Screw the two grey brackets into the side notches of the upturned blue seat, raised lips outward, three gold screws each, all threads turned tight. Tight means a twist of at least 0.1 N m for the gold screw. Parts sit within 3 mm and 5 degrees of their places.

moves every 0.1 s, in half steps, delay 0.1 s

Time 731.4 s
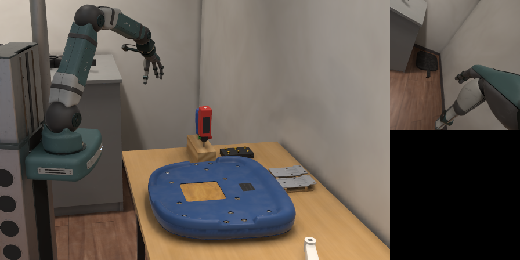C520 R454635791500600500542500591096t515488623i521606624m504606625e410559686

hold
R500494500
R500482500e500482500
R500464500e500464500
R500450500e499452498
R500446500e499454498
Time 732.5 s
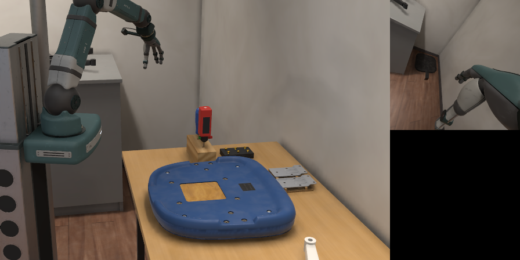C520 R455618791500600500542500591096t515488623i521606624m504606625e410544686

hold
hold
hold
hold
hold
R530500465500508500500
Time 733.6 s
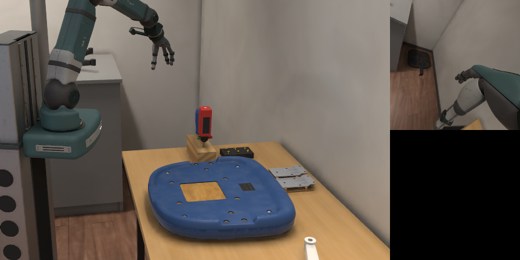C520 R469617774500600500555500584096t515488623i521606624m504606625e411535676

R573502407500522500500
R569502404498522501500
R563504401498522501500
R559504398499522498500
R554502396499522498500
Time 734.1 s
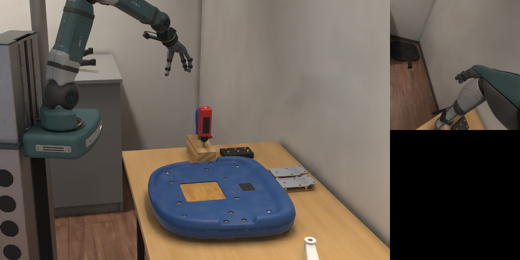C520 R485618750499600500570500571096t515488623i521606624m504606625e411533667

R551502393497522499500
R545502391498522501500
R541504391500524500500
R534504388500524500500
R531504385499524498500
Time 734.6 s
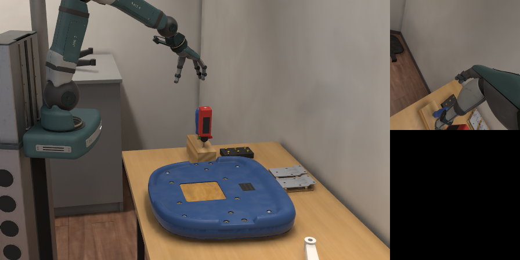C520 R496619724500600501583500556096t515488623i521606624m504606625e407530658

R525504386497524499500
R519504384498524501500
R514504382498524501500
R510504382498526501500
R507502386499526498500
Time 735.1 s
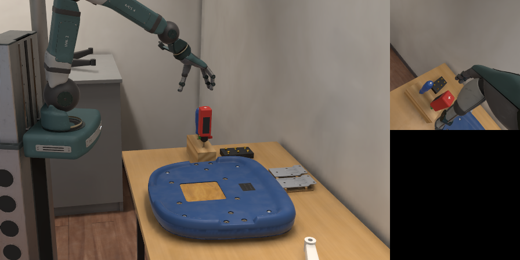C520 R501620696500600501593500536096t515488623i521606624m504606625e401529651

R506502393499524498500
R503502410498520501500
R502502430498514501500
R502502459498508501500
hold
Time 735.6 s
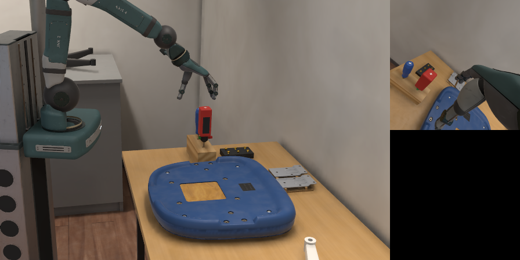C520 R502620674500600500598500520096t515488623i521606624m504606625e396529649

hold
hold
hold
hold
R502500454502514499500t500503501i500498501m500499500
R505500409504528498500t500516504i500490503m500494501
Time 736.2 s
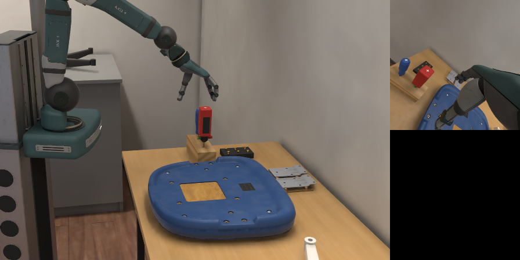C520 R502620673500600500598500519096t515488623i521606624m504606625e396529649

R505498382504534498500t500504501i500497501m500498500
R504498380503536501500t500519503i499488503m500492500
R500500380503536501500t500495498i500502499m500499499
R494500378502536499500t500507501i500497501m500497500
R486500375502536499500t500489498i500506498m500502500
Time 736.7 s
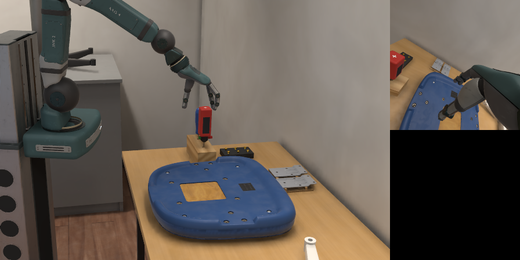C520 R503620648501600503600500491079t515503627i521595627m504599625e394528648

R480498376502536499500
R475498379502536499500
R468498380502536499500
R462500381501536497500
R456500381501536497500
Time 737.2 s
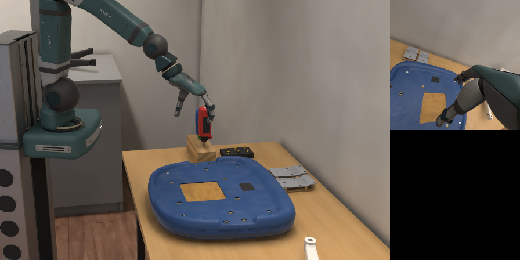C520 R498620619503600506592499461094t515492624i521601625m504601625e393528648

R449500385501536497500
R442498390502536499500
R437498393504538498500
R432500395501538497500
R424500399501536497500
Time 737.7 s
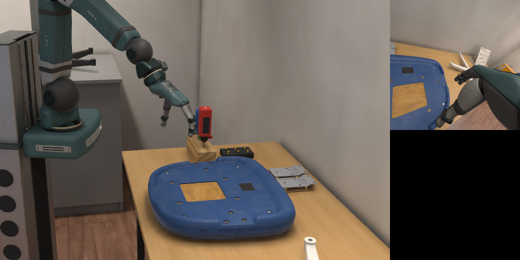C520 R484620589508599507573499431094t515492624i521601625m504601625e392528648

R420500403501536497500
R415500408501536497500
R412500414501536497500
R410498419501534497500
R413498426501532497500
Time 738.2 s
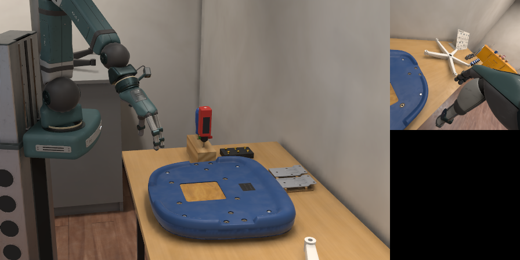C520 R465620567513599506548499412094t515492624i521601625m504601625e392528649

R426498438501528497500
R443500452500520500500
R465500473500512500500
R483500488
R494500496
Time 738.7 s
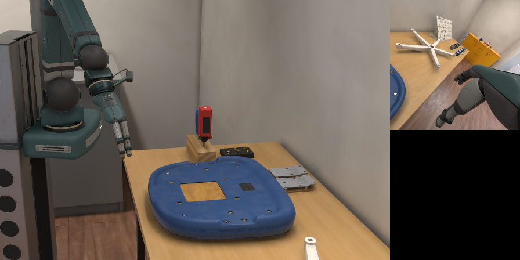C520 R452620556516599504531499405094t515492624i521601625m504601625e392528649

hold
hold
hold
B500500501
B500500504
B500500509
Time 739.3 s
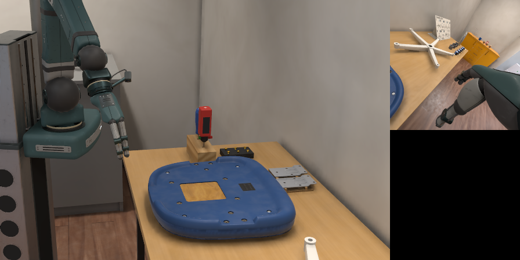C520 R451620556515599504531499405094t515492624i521601625m504601625e392528649

B500500514
B500500519
B500500523
B500500528
R501500502 B500500532
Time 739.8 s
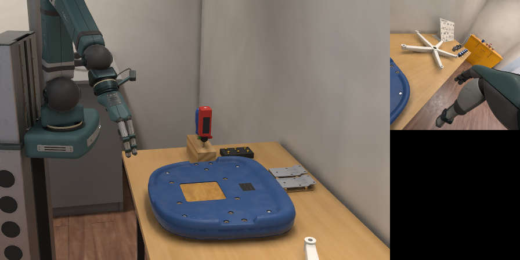C520 R457620561515599505537499407094t515492624i521601625m504601625e392528650

B500500537
B500500541
B500500545
B500500549
B500500553
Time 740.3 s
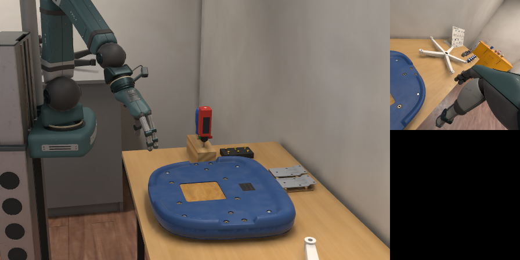C520 R469620573514599507549499413094t515492624i521601625m504601625e392528652

B500500557
B500500561
B500500565
R502500502500498500500 B500500568
B500500571
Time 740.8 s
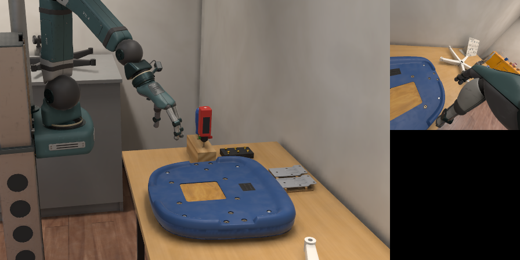C520 R482620592513599509565499424094t515492624i521601625m504601625e391528654

B500500573
R500500500500500500500 B500500576
B500500579
B500500582
B500500584
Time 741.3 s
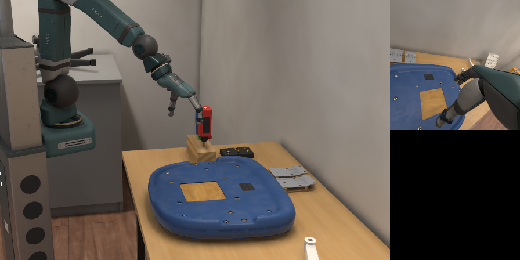C520 R494620625509599512585499447094t515492624i521601625m504601625e389528658

B500500586
B500500587
B500500589
B500500590
B500500591
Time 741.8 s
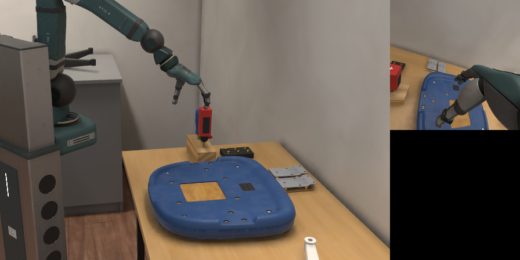C520 R496620662505599515597499475094t515492624i521601625m504601625e385528662

B500500592
B500500593
B500500593
B500500593
B500500592
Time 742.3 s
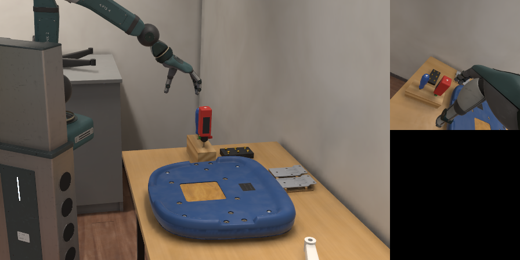C520 R485620699500599516600499508094t515492624i521601625m504601625e381528663

B500500592
B500500591
B500500591
B500500590
B500500588
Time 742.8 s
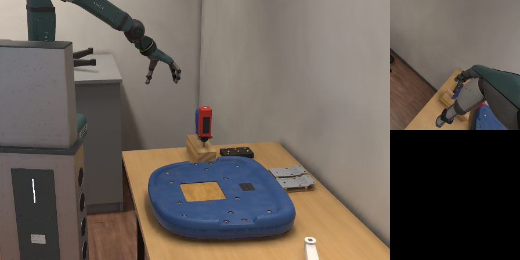C520 R466620729495599515593499537094t515492624i521601625m504601625e377528664

B500500586
B500500584
B500500581
B500500579
B500500576
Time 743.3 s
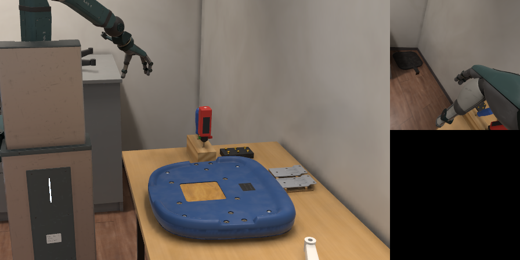C520 R435620753491599513576499565094t515492624i521601625m504601625e372528663

B500500574
B500500570
B500500568
B500500564
B500500561
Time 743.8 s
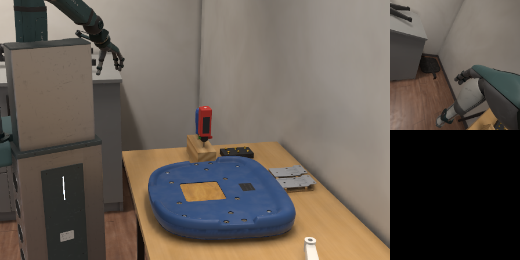C520 R407620765488599510557499582094t515492624i521601625m504601625e369528661

R500500500 B500500557
B500500553
B500500548
B500500544
R500500500 B500500541
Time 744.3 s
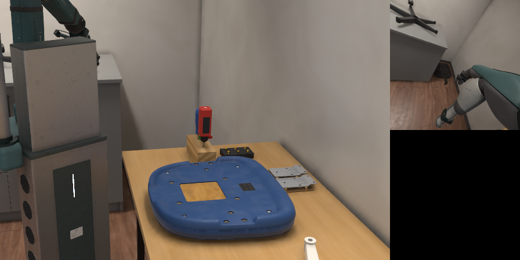C520 R384620768486599507540499592094t515492624i521601625m504601625e367528659

B500500537
B500500532
B500500527
B500500522
R502500501 B500500518
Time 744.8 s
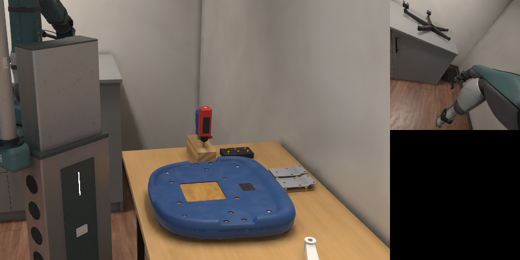C520 R371620768486599506529499596094t515492624i521601625m504601625e366528658

B500500513
B500500509
hold
hold
hold
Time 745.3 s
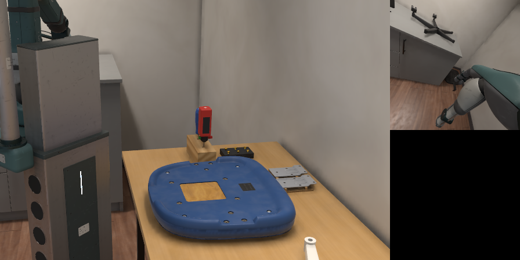C520 R366620768485599505525499597094t515492624i521601625m504601625e365528658

E499500
E484500
E455499
E421499
E394498
E386498
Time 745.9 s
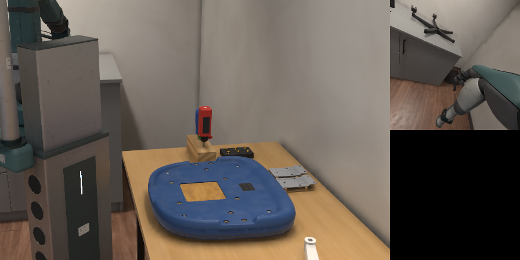C520 R366620768485599505525499597094t515492624i521601625m504601625e365528658

E397498
E428499
hold
hold
hold
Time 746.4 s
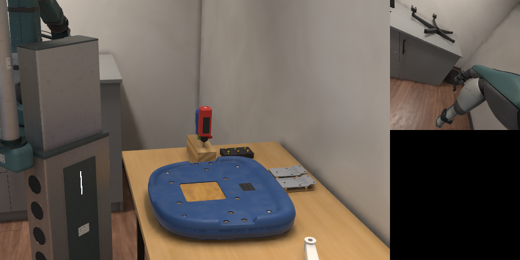C520 R366620768485599505525499597094t515492624i521601625m504601625e365528658

hold
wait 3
B501500499
B504500493
B509500486
B513500477
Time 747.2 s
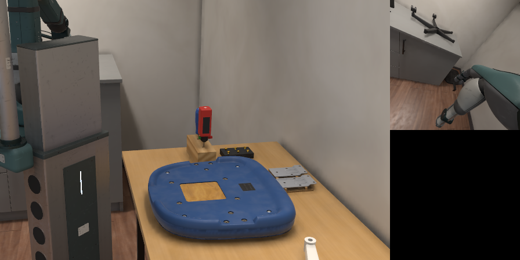C520 R367620768485599505526499596094t515492624i521601625m504601625e364528659

B517500471
R502500500 B521499464
B526499457
B529499451
R500500502500500500500 B532498446
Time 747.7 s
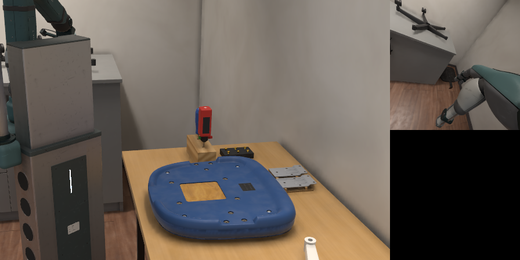C520 R373620776486599507538499592094t515492624i521601625m504601625e357528668

B536498440
B539498435
B542497431
B544497425
B546497423
